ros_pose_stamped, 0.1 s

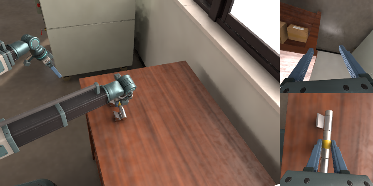R 722 128 924, 0 39 -92, 100 0 0, 25. L 444 458 919, 32 12 -94, -38 93 -1, 72. Camera 512 -632 1816, 26 65 -72, 95 -32 6
right_pose: {position: {x: 0.7221, y: 0.1284, z: 0.9242}, orientation: {x: -0.692, y: -0.694, z: -0.142, w: 0.143}}
right_gripper: {position: 0.0245}
left_pose: {position: {x: 0.4444, y: 0.4585, z: 0.9193}, orientation: {x: -0.189, y: 0.967, z: 0.028, w: 0.170}}
left_gripper: {position: 0.0719}

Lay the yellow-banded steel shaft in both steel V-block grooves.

right_pose: {position: {x: 0.7096, y: 0.1498, z: 0.9255}, orientation: {x: -0.687, y: -0.698, z: -0.141, w: 0.144}}
right_gripper: {position: 0.0000}
left_pose: {position: {x: 0.4442, y: 0.4586, z: 0.9195}, orientation: {x: -0.189, y: 0.967, z: 0.029, w: 0.170}}
